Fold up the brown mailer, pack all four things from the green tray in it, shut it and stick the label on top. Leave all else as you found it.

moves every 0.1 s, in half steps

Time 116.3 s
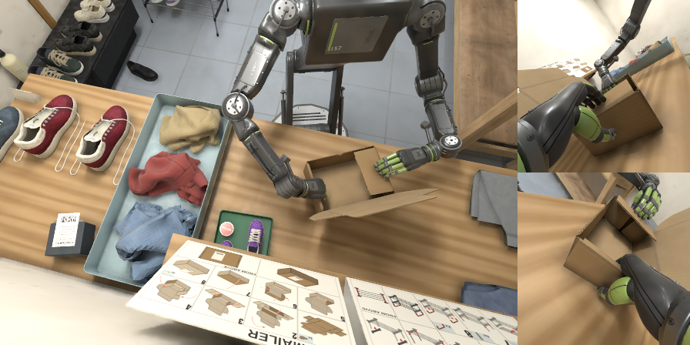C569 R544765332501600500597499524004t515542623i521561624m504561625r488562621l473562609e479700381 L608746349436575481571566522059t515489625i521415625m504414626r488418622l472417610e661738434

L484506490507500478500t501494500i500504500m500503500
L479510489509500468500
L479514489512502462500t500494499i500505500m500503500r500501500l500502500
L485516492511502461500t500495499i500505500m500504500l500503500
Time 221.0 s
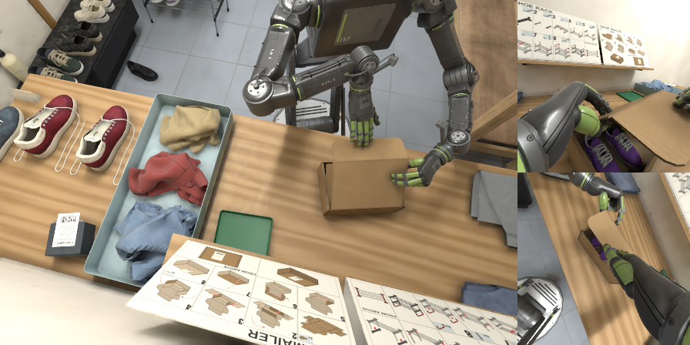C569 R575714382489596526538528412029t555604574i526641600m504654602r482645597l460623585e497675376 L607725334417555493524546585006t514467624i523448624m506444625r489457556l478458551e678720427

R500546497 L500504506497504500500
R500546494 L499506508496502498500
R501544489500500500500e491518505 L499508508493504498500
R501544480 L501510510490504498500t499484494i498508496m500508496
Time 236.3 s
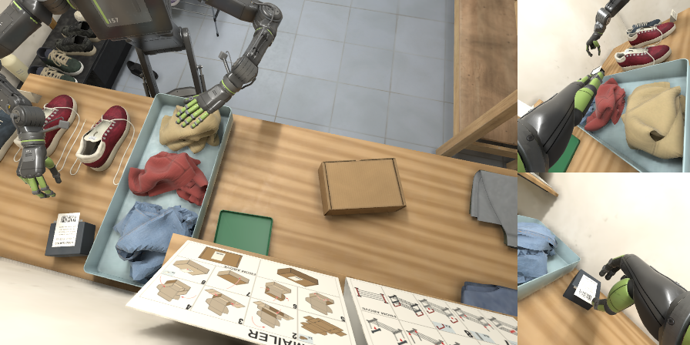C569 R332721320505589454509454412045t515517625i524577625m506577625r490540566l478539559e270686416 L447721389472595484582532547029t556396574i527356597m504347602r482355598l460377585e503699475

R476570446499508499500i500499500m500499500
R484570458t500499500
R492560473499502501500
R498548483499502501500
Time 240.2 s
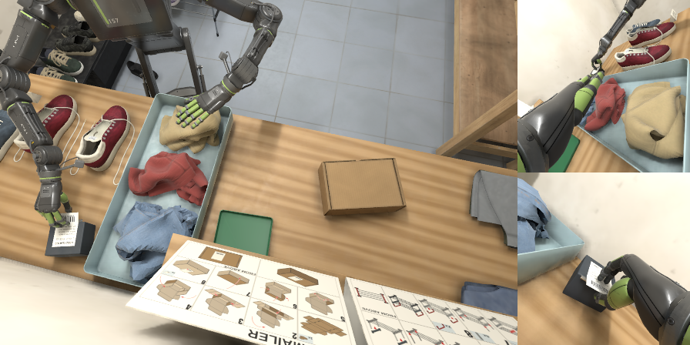C569 R329748302503588453506453412022t515528625i524564625m506566625r490540566l478539559e285698409 L447721389472595484582532547029t556396574i527356597m504347602r482355598l460377585e503699475

R498496507t500505500i500495500m500496500
R499496508t500505500i500495500m500496500
R501496507t500505500i500495500m500496500
R501498507t500505500i500495500m500496500
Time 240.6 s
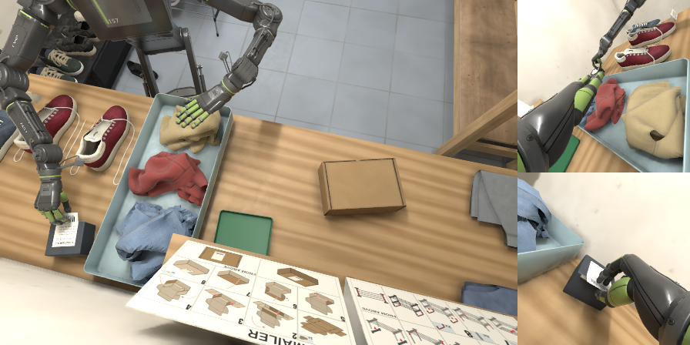C569 R329748303503588453506453412010t515534625i524558626m506562625r490540566l478539559e284698409 L447721389472595484582532547029t556396574i527356597m504347602r482355598l460377585e503699475

R501498507t500505500i500495500m500496500
R499498508t500506499i500499499m500496500
Rt500506499i499499499m500495500
Rt500503498i499495498m500499499
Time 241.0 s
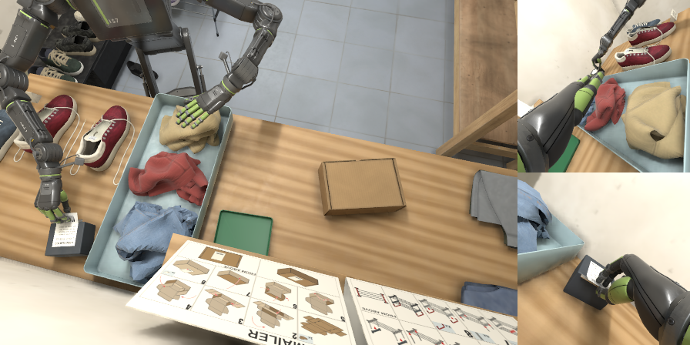C569 R329747304503588453506453412005t515539625i524558626m506559626r490540566l478539559e284698410 L447721388472595484582532547029t556396574i527356597m504347602r482355598l460377585e503699475

R500500506t500507498i499492499m500496498r500500499l501500499
Ri499492498r500500497l501500497
Rt500506498
Rr500500497
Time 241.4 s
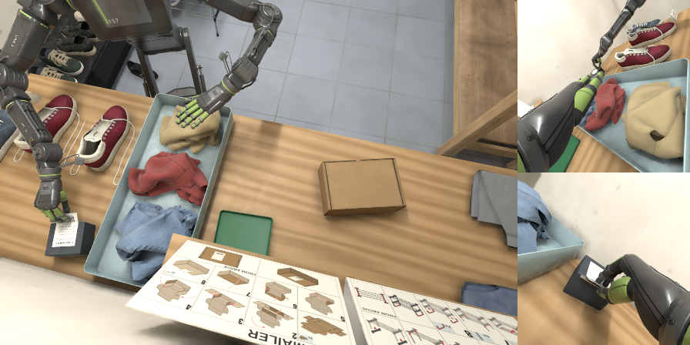C569 R329747304503588453505453412002t515541624i525557626m506559625r490540563l479539557e283698410 L447721389472595484582532547029t556396574i527356597m504347602r482355598l460377585e503699475

Rr500501498l500501498
Rt501506498i498492497m500496498r500501498
Rt501507498i498491497r500500497l500500498
Rm500495498r500500497l500500498
R501498510t501508498i498490497l500501498
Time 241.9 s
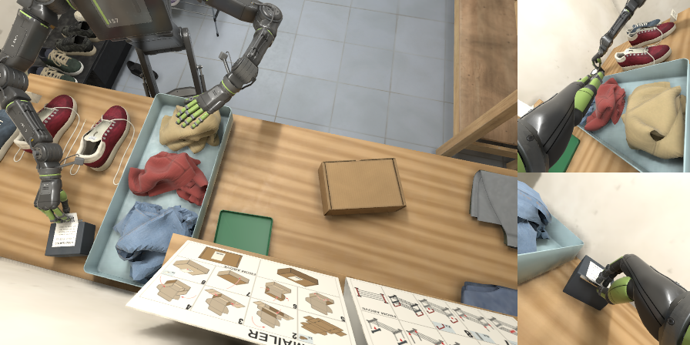C569 R329747304503588453505452412001t516542623i525557626m506559625r490540560l479540554e284698410 L447721389472595484582532547029t556396574i527356597m504347602r482355598l460377585e503699475

R499492517r500501498l500501498
R500484524t501506497i497489496m499494497l500501498
R498474531500500500500r499501498
R497466532497500500500t501508497i498491497m500496499e474480510
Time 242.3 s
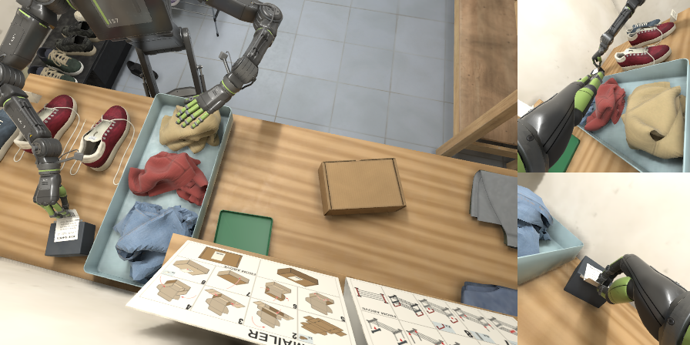C569 R329744308503588453505452412000t515543623i523553625m506556624r490541557l478541552e280697412 L447721389472595484582532547029t556396574i527356597m504347602r482355598l460377585e503699475

R497458532e472478511
R498446537497500500500i499494498r500501499
R497436545494500500500
R494426551494500500500
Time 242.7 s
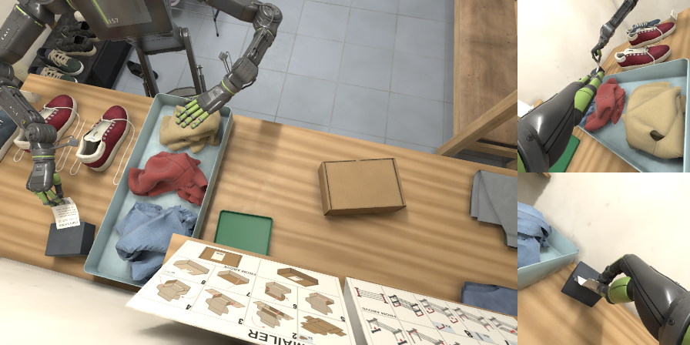C569 R329733316503586450505450414000t515543623i524552625m507556625r490542556l478541551e272693416 L447721389472595484582532547029t556396574i527356597m504347602r482355598l460377585e503699475

R493420552494500500500
R493414552492500499500
R497412556492498499500e464462526
R511426567489498499500
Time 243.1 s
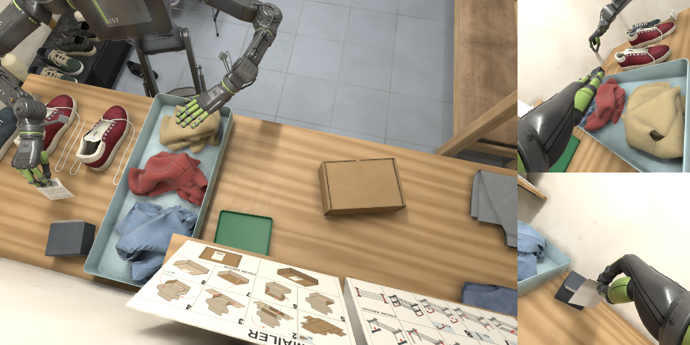C569 R328715327504583445505445417000t515543623i524552625m507556625r490542556l478541551e264686422 L447721389472595484582532547029t556396574i527356597m504347602r482355598l460377585e503699475

R532444576485498498500
R559464573483498499500
R580478563483496499500
R592484550483494499500
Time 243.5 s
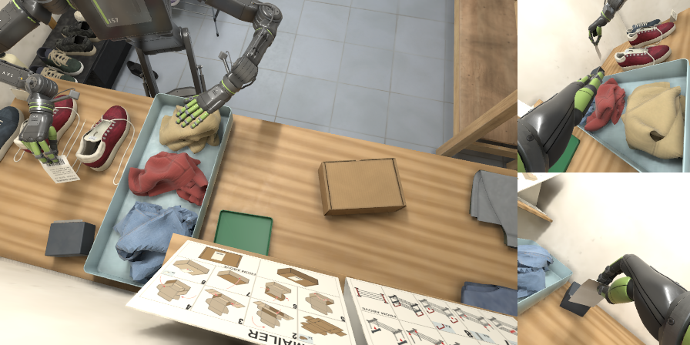C569 R339705341506576435506435424000t515543623i524552625m507556625r490542556l478541551e264687423 L447721389472595484582532547029t556396574i527356597m504347602r482355598l460377585e503699475

R598488541485494498500e560532453
R601492533485494498500e567530449
R602494527486494499500e578534450
R603496526487494498500e586536453
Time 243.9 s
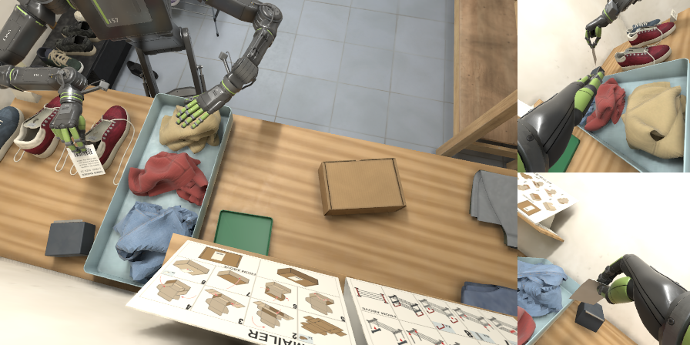C569 R361703348510568427508426433000t515543623i524552625m507556625r490542556l478541551e278695412 L447721389472595484582532547029t556396574i527356597m504347602r482355598l460377585e503699475

R602496522487496498500e590532457
R604498518487494498500e593528463
R602498516489494499500e594524470
R589498512489496499500e584516477
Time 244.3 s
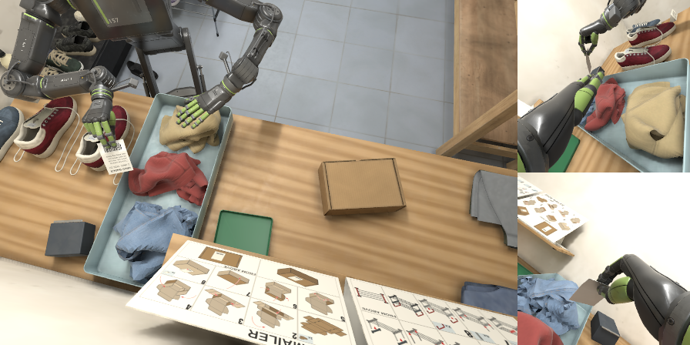C569 R385703352513561422510421440000t515543623i524552625m507556625r490542556l478541551e298701404 L447721389472595484582532547029t556396574i527356597m504347602r482355598l460377585e503699475

R572498511490496498500
R541498507
R511498504
hold
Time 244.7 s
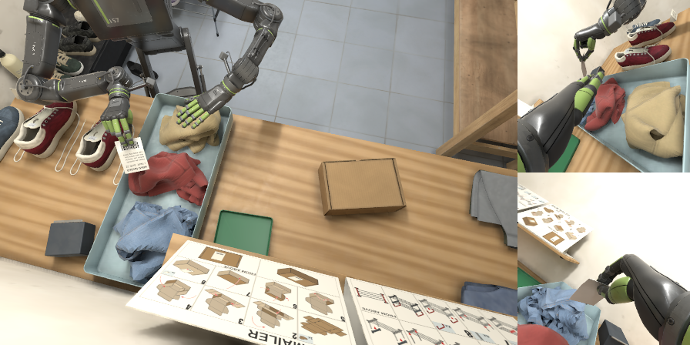C569 R395702353515557419510418444000t515543623i524552625m507556625r490542556l478541551e308703402 L447721389472595484582532547029t556396574i527356597m504347602r482355598l460377585e503699475

hold
hold
hold
B500501500
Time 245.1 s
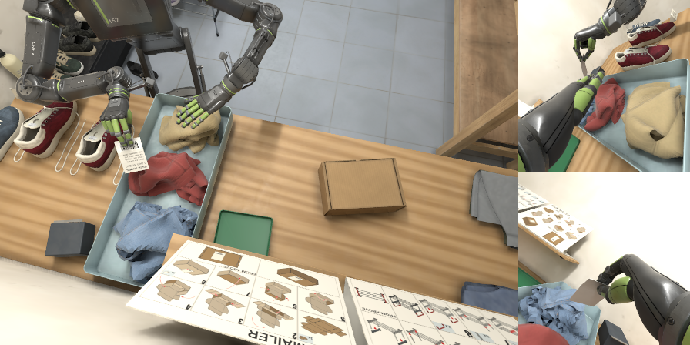C569 R395702353515557419510418444000t515543623i524552625m507556625r490542556l478541551e308703402 L447721389472595484582532547029t556396574i527356597m504347602r482355598l460377585e503699475

B501504500
B502509499
B502514499
B503518498
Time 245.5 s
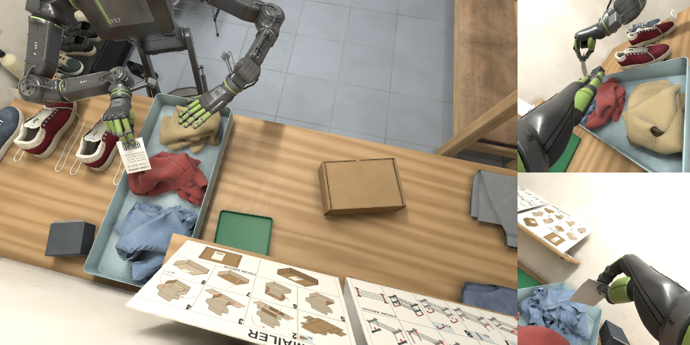C569 R397702353515557419510418444000t515543623i524552625m507556625r490542556l478541551e311703402 L450721388472595484582532547029t556396574i527356597m504347602r482355598l460377585e507699475

B504522498
B504527498
B505531498
B506535497
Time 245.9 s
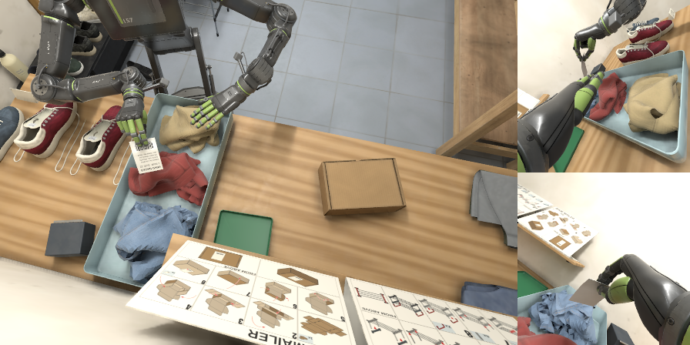C569 R408702353515557419510418444000t515543623i524552625m507556625r490542556l478541551e322703403 L461721388472595484582532547029t556396574i527356597m504347602r482355598l460377585e518699474

B506538496
B507542496
B508545496
B508549496
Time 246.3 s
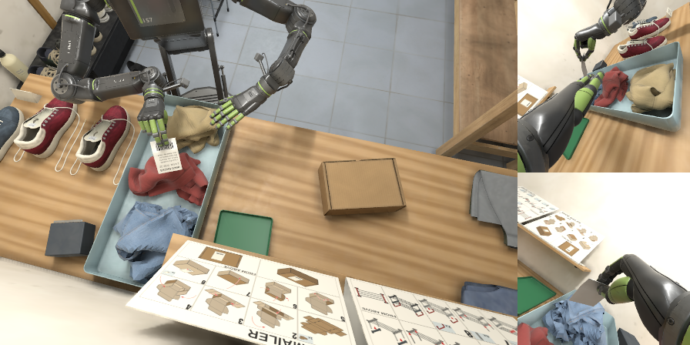C569 R425702353514557419509418443000t515543623i524552625m507556625r490542556l478541551e339703403 L478721387472595484583532546029t556396574i527356597m504347602r482355598l460377585e536699472

B508552495
Rt502508498r500501499 B509554495
B510557495
B510559495
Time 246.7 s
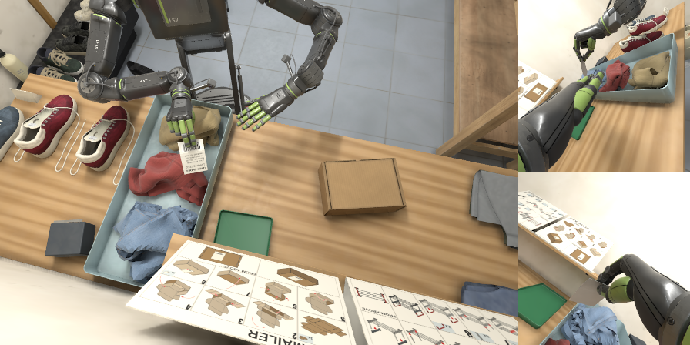C569 R447702352512557419508418443000t515543624i524553625m507556625r490543556l478541551e362703404 L501721386472595485584532544029t556396574i527356597m504347602r482355598l460377585e560699470

B510561495
B511563495
B511564494
B511565494
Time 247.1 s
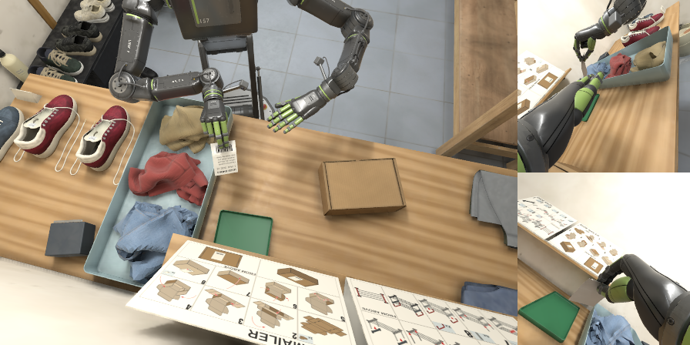C569 R472702351511557419507418443000t515543624i524553625m507556625r490543556l478541551e388703404 L527721384471595485584532543029t556396574i527356597m504347602r482355598l460377585e587699467

B511566494
B511566495
B511566494
B511566494
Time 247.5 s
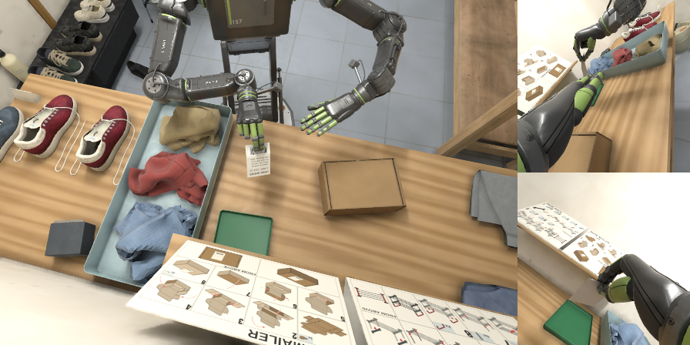C569 R499702349510557419507418443000t515543624i524553625m507556625r490543556l478541551e415703404 L554721381471595486585532542029t556396574i527356597m504347602r482355598l460377585e615699463

B511566494
B510563495
B510562495
B511561495
